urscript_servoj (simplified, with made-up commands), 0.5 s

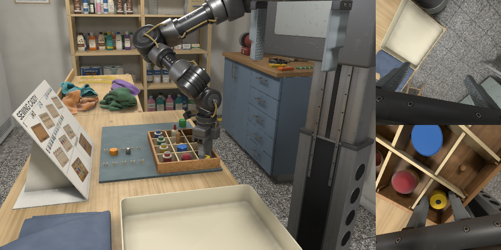R joints 62 35 -117 123 -64 -42 60, 278 -234 33, 0 0 -100, -91 -40 0, 41. L joints 127 27 -119 98 -75 30 156, 538 245 446, 0 0 -100, 0 100 0, 110. Torso joints 877. Base. Camera 928 524 505, -57 -75 -34, -80 60 1
right: servoj([1.0785, 0.6031, -2.0369, 2.1390, -1.1163, -0.7326, 1.0437])
right: rq_move(161)
left: servoj([2.2086, 0.4791, -2.0832, 1.7047, -1.3088, 0.5283, 2.7202])
left: rq_move(0)
set_torso([0.877])
set_base([0.000, 0.000, 0.0000])

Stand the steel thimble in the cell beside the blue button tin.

right: servoj([1.2113, 0.6926, -2.0049, 2.2663, -1.2064, -0.6302, 1.1290])
left: servoj([2.2088, 0.4767, -2.0823, 1.7047, -1.3092, 0.5288, 2.7223])
set_base([0.000, 0.000, -0.0001])
